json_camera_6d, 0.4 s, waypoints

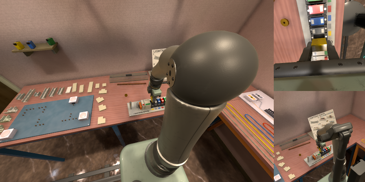R 115 50 657, 1 66 75, 21 73 -65, 35. Base. Head -12 49. Camera 632, 0 -66 -75
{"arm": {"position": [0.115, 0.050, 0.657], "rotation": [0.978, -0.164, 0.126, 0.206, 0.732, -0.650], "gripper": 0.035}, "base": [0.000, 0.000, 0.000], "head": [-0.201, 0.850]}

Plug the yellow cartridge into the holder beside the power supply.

{"arm": {"position": [0.115, 0.066, 0.676], "rotation": [0.982, -0.154, 0.113, 0.190, 0.735, -0.651], "gripper": 0.025}, "base": [0.000, 0.000, 0.001], "head": [-0.187, 0.851]}
